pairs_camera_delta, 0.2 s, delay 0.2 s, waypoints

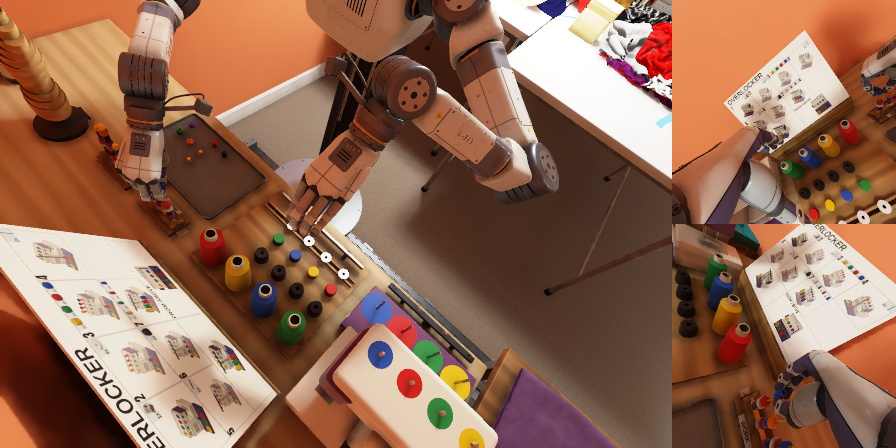R -366 -71 715, -22 49 85, -4 86 -50, 6, tips 15 37 124, 23 59 126, 6 55 125, -10 42 58, -22 41 53. L -32 -40 578, -22 48 85, 65 -57 50, 96, tips 15 12 123, 21 -106 124, 4 -106 125, -13 -107 122, -28 -104 102. Base. Camera 1550, 22 -48 -85

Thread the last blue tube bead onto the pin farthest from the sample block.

R: position x=-1 y=+0 z=+4 rotation rx=+0.0 ry=-0.3 rz=+0.2 grip=-6 thumb thumb_x=+1 thumb_y=+6 thumb_z=-2 index index_x=+0 index_y=-4 index_z=-1 middle middle_x=+0 middle_y=-2 middle_z=-1 ring ring_x=+0 ring_y=+0 ring_z=+0 little little_x=+1 little_y=+0 little_z=+1 | L: position x=+0 y=+0 z=+0 | base forward=+0 left=+0 turn_left=+0.0
